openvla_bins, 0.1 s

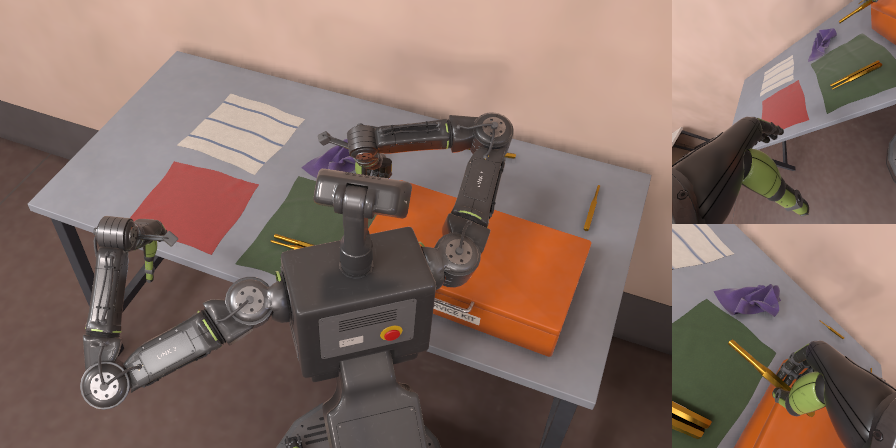R 76 -93 1960, -5 79 60, 37 -55 75, 11, tips 15 35 124, 20 61 125, 4 59 125, -12 57 122, -27 58 109. L -405 74 1742, 2 67 74, -12 73 -67, 96, tips 15 12 123, 21 -106 124, 4 -106 125, -13 -107 122, -28 -104 102. Base. Camera 1562, -2 -67 -74

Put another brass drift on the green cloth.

112 132 128 125 127 127 0 128 128 128 128 128 128 128 128 128 128 128 128 128 128 128 128 128 128 128 128 128 255 128 128 128 128 128 128 128 128 128 128 128 128 128 128 128 128 128 128
